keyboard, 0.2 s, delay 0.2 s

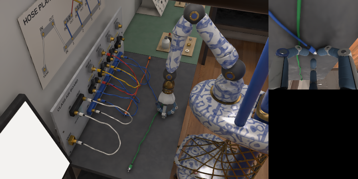R 155 1218 964, -6 96 -28, 70 -17 -70, 27, tips 0 -21 132, 19 11 133, -19 11 133. Base. Camera 2029, -1 72 69, 100 1 0

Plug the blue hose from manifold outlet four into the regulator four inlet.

> d3 w1
